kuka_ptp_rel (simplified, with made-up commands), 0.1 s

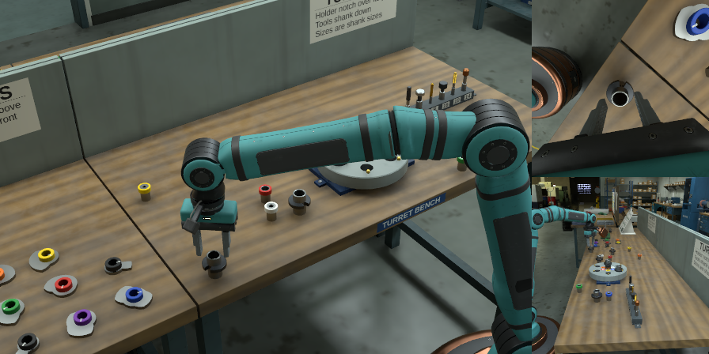R joints -60 11 89 0 79 94, 423 616 72, 1 0 -100, 57 82 0, 48. Base. Camera -675 1038 1102, 72 -37 -59, -47 -88 -3

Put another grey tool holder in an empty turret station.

PTP_REL {A1 0.00, A2 0.07, A3 0.33, A4 0.00, A5 -0.40, A6 0.00}
